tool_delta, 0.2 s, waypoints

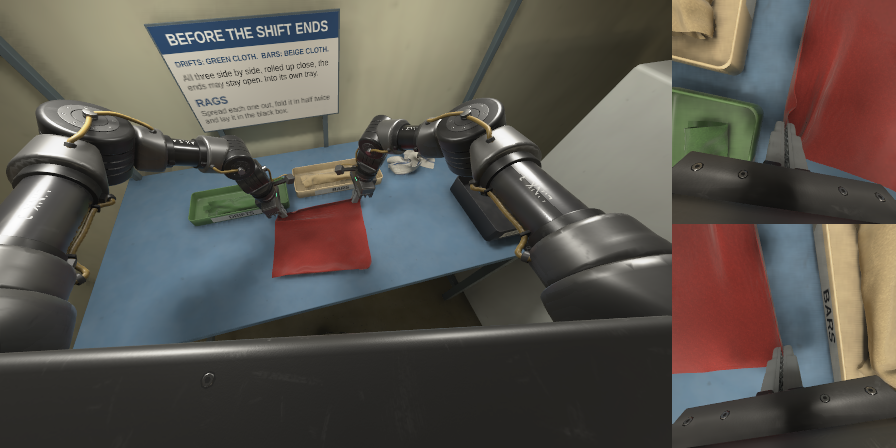R 69 642 521, -19 98 0, -25 -5 97, 2. L -185 644 456, 21 97 10, 24 5 -97, 2. Base. Head -3 57. Camera 668, 0 84 54, 100 0 0

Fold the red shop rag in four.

R506484466502500500499 L510516467497495500498 B500500500
